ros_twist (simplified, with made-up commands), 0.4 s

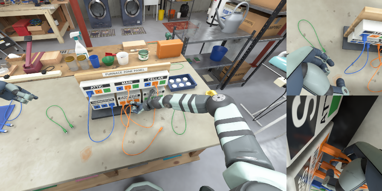R 592 10 73, 42 91 1, -9 5 -99, 3, tips 14 27 91, 16 47 92, 5 38 53, -9 36 47. L 461 330 351, -20 -80 -57, -58 -38 72, 19, tips 14 -17 90, 14 -62 91, 5 -36 63, -8 -34 56. Base. Head -8 49. Camera 132 -11 683, 65 -10 -75, -15 -99 0

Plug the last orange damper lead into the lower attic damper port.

right_twist: {linear: {x: 0.008, y: 0.000, z: -0.001}, angular: {x: 0.00, y: 0.02, z: 0.06}}
right_gripper: {position: 0.000}
right_thumb: {thumb_x: 0.003, thumb_y: 0.024, thumb_z: -0.017}
right_index: {index_x: 0.004, index_y: -0.021, index_z: -0.019}
right_middle: {middle_x: 0.000, middle_y: 0.000, middle_z: 0.000}
right_ring: {ring_x: 0.000, ring_y: 0.000, ring_z: 0.000}
left_twist: {linear: {x: -0.001, y: 0.000, z: 0.000}, angular: {x: 0.00, y: 0.00, z: 0.00}}
left_gripper: {position: 0.019}
left_thumb: {thumb_x: 0.000, thumb_y: 0.000, thumb_z: 0.000}
left_index: {index_x: 0.000, index_y: 0.000, index_z: 0.000}
left_middle: {middle_x: 0.000, middle_y: 0.000, middle_z: 0.000}
left_ring: {ring_x: 0.000, ring_y: 0.000, ring_z: 0.000}
cmd_vel: {linear: {x: 0.000, y: 0.000}, angular: {z: 0.000}}
head: {pan: 0.00, tilt: 0.00}
